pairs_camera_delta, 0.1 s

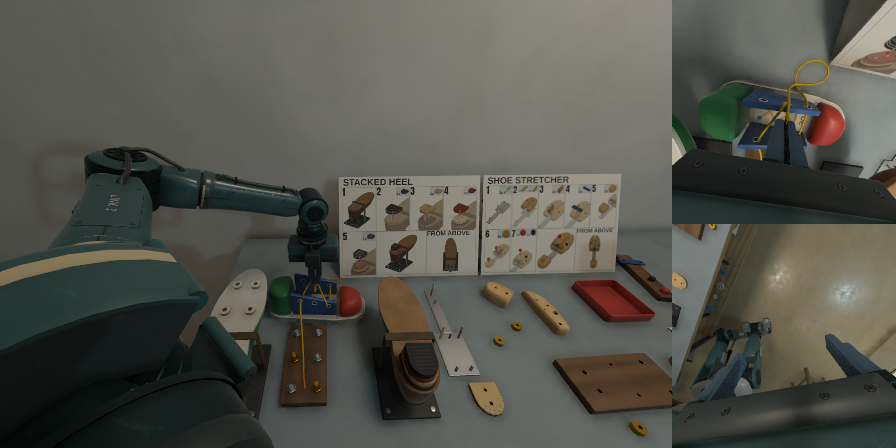R 455 258 -47, 0 83 56, 73 38 -56, 110. L -51 135 660, 1 83 56, 100 0 -1, 3. Base. Head 43 34. Camera 587, 0 -83 -56

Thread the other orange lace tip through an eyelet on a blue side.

L: position x=-1 y=+5 z=+3 rotation rx=+0.0 ry=+0.4 rz=+0.3 grip=-3
